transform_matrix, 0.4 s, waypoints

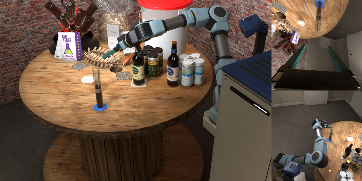R 459 -659 371, 41 -68 -61, 86 51 0, 80. Camera 1017 716 1136, -37 -74 -56, -88 47 -4
matrix: -0.311 0.858 0.409 0.459 0.519 0.514 -0.683 -0.659 -0.796 0.000 -0.605 0.371; gripper: 0.080

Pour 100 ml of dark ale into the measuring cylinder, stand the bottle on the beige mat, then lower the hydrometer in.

done
